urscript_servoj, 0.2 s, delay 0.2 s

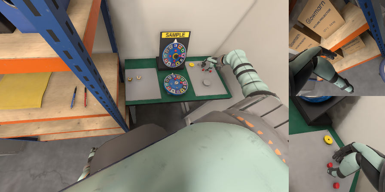R joints 0 59 16 64 94 -60 -19, 378 -664 338, 0 -1 -100, 100 -7 0, 26, tips 13 20 104, 20 59 106, 6 59 105. L joints -29 16 -20 88 -19 -20 45, 177 243 81, 0 0 -100, -100 0 0, 81, tips 13 10 103, 18 -89 104, 3 -90 105. Torso joints 271. Base. Camera 100 -31 904, 39 -22 -89, -42 -91 4
servoj([-0.0061, 1.0232, 0.2829, 1.1118, 1.6438, -1.0557, -0.3240]) # right
rq_move(172) # right
set_thumb([0.013, 0.020, 0.104]) # right
set_index([0.020, 0.059, 0.106]) # right
set_middle([0.006, 0.059, 0.105]) # right
servoj([-0.5063, 0.2744, -0.3527, 1.5425, -0.3386, -0.3492, 0.7840]) # left
rq_move(0) # left
set_thumb([0.013, 0.010, 0.103]) # left
set_index([0.018, -0.089, 0.104]) # left
set_middle([0.003, -0.090, 0.105]) # left
set_torso([0.271])
set_base([0.000, 0.000, 0.0000])

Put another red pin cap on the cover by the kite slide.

servoj([0.0131, 0.9983, 0.2728, 1.0733, 1.6288, -1.0323, -0.3564]) # right
set_middle([0.006, 0.060, 0.105]) # right
set_middle([0.003, -0.089, 0.105]) # left
set_base([0.000, 0.000, 0.0003])
